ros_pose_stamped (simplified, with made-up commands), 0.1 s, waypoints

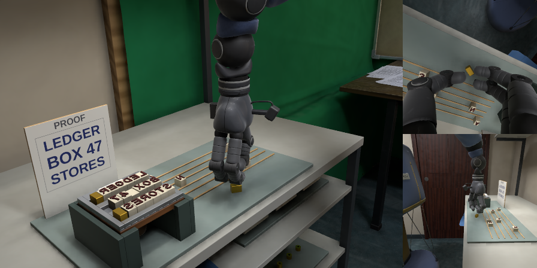R 649 -163 47, 0 0 -100, -46 89 0, 14, tips 0 -19 158, 15 17 160, -15 17 160. Base. Camera 125 316 421, 74 -56 -37, -62 -79 -5
pose: {position: {x: 0.6486, y: -0.1626, z: 0.0472}, orientation: {x: 0.239, y: -0.971, z: 0.000, w: 0.001}}
gripper: {position: 0.0137}
thumb: {thumb_x: 0.0000, thumb_y: -0.0189, thumb_z: 0.1583}
index: {index_x: 0.0152, index_y: 0.0172, index_z: 0.1599}
middle: {middle_x: -0.0152, middle_y: 0.0174, middle_z: 0.1597}
base: {forward: 0.0000, left: 0.0000, turn_left: 0.000}

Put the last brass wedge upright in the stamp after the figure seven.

pose: {position: {x: 0.6482, y: -0.1632, z: 0.0451}, orientation: {x: 0.315, y: -0.949, z: -0.001, w: 0.002}}
gripper: {position: 0.0145}
thumb: {thumb_x: 0.0000, thumb_y: -0.0193, thumb_z: 0.1581}
index: {index_x: 0.0152, index_y: 0.0170, index_z: 0.1597}
middle: {middle_x: -0.0152, middle_y: 0.0173, middle_z: 0.1597}
base: {forward: 0.0000, left: -0.0001, turn_left: -0.001}
